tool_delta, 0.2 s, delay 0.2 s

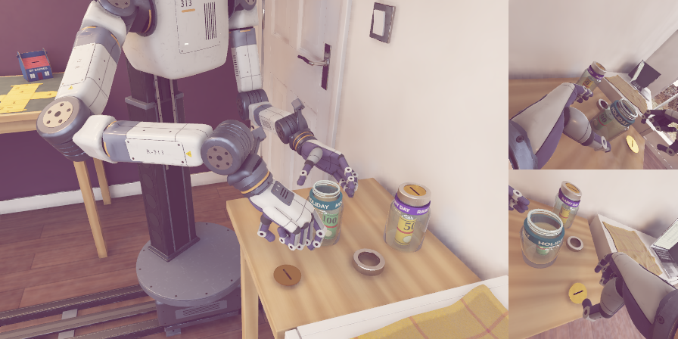R 68 471 544, 3 100 5, 95 -1 -32, 39, tips 15 10 116, 15 85 116, 6 43 74, -9 40 66, -21 39 60. L 165 468 744, -19 31 -93, -98 0 20, 96, tips 15 10 123, 21 -104 124, 4 -104 125, -13 -105 122, -28 -103 103. Camera 557, 0 50 87, 100 0 0

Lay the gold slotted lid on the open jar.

R496499515506493481501t500500500m500500500r500500500l500500500 L500500500t500500500i500500500m500500500r500500500l500500500
